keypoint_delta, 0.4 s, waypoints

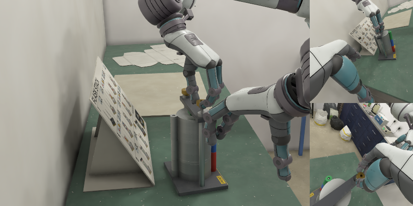R 98 361 954, -1 100 -2, 67 -1 -74, 16, tips 22 40 153, 34 76 154, 9 76 154. L 154 358 669, -4 97 23, 69 19 -70, 119, tips 22 14 152, 30 -130 154, 6 -130 154. Base. Camera 620, -1 36 93, 100 4 0

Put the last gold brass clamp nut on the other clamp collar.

R500511499510499490490500512t500512497i499495498m500494497 L500500500 B500500500
